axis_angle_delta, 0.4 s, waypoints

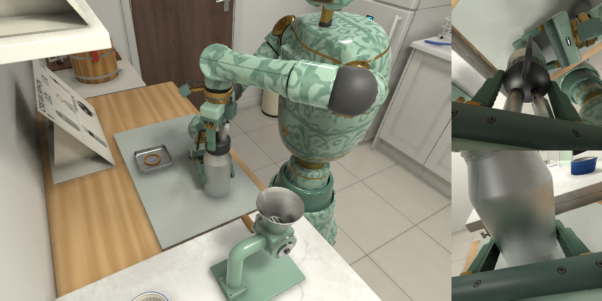R 473 224 73, -5 98 -18, 100 5 0, 78. L 473 221 212, 0 1 -100, -63 -78 -1, 68. Base. Camera 632 846 694, -22 -74 -63, -97 26 3

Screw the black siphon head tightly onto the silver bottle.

right position: 0.0 0.0 0.0; rotation: 0.05 0.98 -0.19 0.5; gripper: 6.8
left position: -0.1 0.0 0.1; rotation: 0.00 0.00 -1.00 10.5; gripper: 5.8
base: 0.0 0.0 0.0
